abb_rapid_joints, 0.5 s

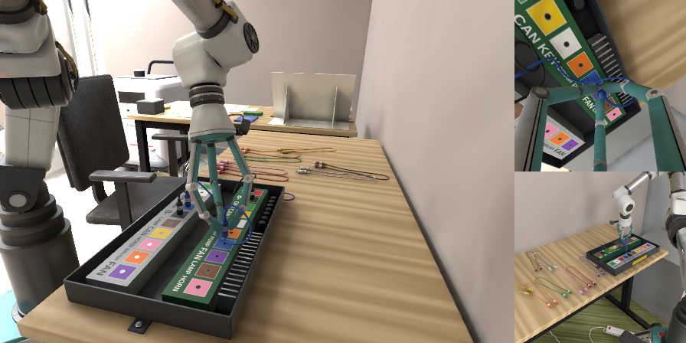R joints 18 132 -16 132 -84 69 -43, 352 -461 74, -3 -40 -92, -18 -90 40, 8, tips 0 -10 198, 10 4 199, -9 5 199. Torso joints 151. Base. Camera 186 -887 346, 44 82 -36, 89 -46 2
MoveAbsJ [17.9,132.3,-16.4,131.8,-84.0,68.5,-42.8], vmax, fine, tool0;
g_MoveTo 7.7;
Set_thumb [0.0,-10.0,197.9];
Set_index [9.8,4.4,198.9];
Set_middle [-8.8,4.7,198.7];
Set_torso [151.1];
Set_base [0.0,0.0,0.0];

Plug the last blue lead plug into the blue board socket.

MoveAbsJ [17.4,131.6,-17.0,134.2,-88.8,66.5,-38.7], vmax, fine, tool0;
g_MoveTo 10.2;
Set_thumb [0.0,4.6,192.5];
Set_index [-13.0,-6.8,188.9];
Set_middle [13.2,-8.1,188.7];
Set_base [-0.1,0.1,0.0];
